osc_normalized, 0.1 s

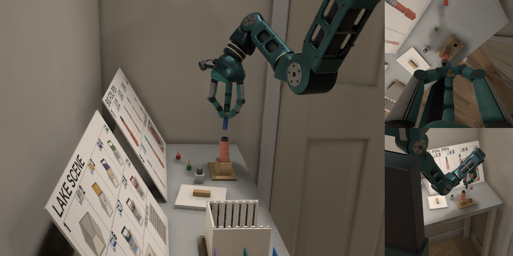R 473 -152 186, 1 0 -100, -56 -83 0, 8, tips 0 -10 152, 12 7 152, -11 7 152. Base. Camera -128 834 511, 56 -77 -31, -80 -60 3

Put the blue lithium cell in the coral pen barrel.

[-0.014, 0.019, -0.007, -0.001, 0.001, -0.008, 1.00, 0.000, 0.000, 0.000, 0.000, 0.000, 0.000, 0.000, 0.000, 0.000, 0.000, 0.000, 0.000]
